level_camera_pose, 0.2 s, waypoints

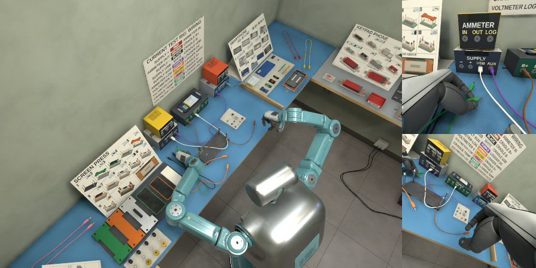R 353 1251 833, -3 100 -3, -60 1 80, 11, tips 15 29 124, 16 65 126, 7 44 75. L -104 1454 782, 14 76 63, 98 0 -21, 0, tips 16 -37 124, 16 -58 125, 7 -44 66. Base. Camera 1474, -1 85 53, 100 1 0
R588813458497600497440501580011t500500500i500500500m500500500 L474863446514576563598500479000t500500500i500500500m500500500 B500500500

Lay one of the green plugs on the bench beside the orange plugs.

R588813458497600497440500580011 L474858443516577562597500475000t500493498i501508498m500500498
